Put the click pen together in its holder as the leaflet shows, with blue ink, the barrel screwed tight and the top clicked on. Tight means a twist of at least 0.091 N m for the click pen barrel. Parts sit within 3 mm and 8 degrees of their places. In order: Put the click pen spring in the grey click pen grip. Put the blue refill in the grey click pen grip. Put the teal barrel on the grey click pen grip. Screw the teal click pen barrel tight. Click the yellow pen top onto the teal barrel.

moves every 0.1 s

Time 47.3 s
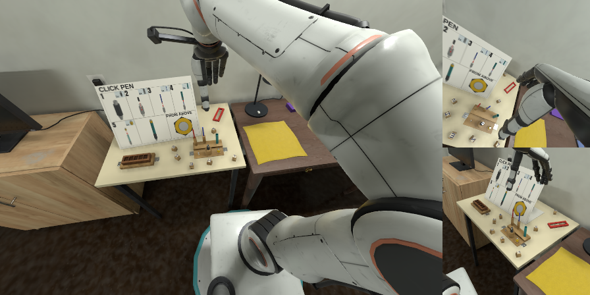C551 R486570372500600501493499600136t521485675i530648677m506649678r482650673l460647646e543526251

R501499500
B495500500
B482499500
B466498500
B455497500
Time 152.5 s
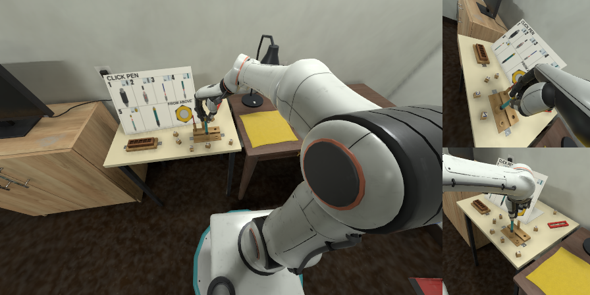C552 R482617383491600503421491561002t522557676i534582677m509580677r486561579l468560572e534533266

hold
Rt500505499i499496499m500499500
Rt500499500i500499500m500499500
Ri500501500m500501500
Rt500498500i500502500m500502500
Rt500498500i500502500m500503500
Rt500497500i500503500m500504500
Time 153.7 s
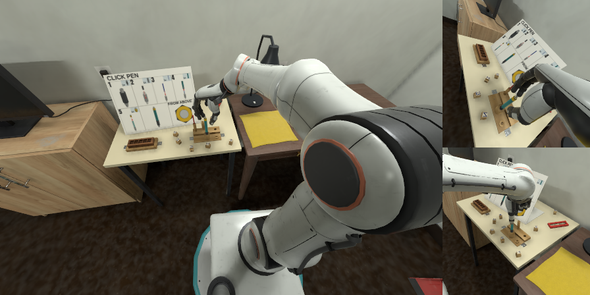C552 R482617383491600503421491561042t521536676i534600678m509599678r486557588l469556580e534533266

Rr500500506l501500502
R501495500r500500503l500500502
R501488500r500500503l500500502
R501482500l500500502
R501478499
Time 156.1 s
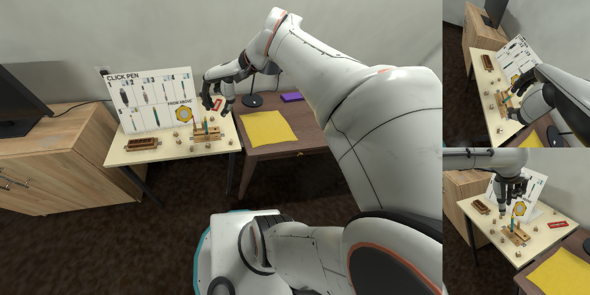C551 R495586368491600503421491561043t521535676i534599678m509599678r486557594l470556584e536531248

done
